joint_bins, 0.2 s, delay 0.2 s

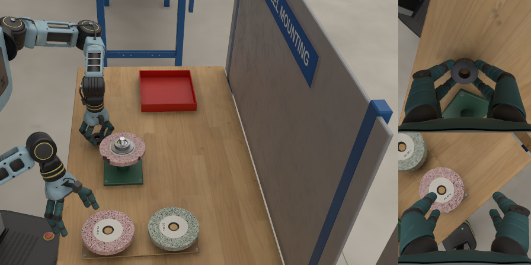R joints 58 65 -49 116 -120 95 -26, 511 -327 157, 39 -17 -90, -41 -91 0, 98, tips 19 -57 131, 19 57 131, -19 58 131, -19 -57 131. L joints 73 44 -86 116 -105 88 119, 402 127 33, 0 0 -100, 67 74 0, 33, tips 18 25 131, 19 -24 131, -19 -22 131, -19 22 130. Torso joints 705. Base. Camera 917 -1114 1199, -9 76 -65, 98 19 8

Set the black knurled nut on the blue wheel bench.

128 128 128 128 128 128 128 224 128 128 128 128 128 128 128 128 128 128 128 128 127 128 128 127 127 127 128 40 128 128 128 128 128 128 128 128 128 128 128 128 128 128 128 128
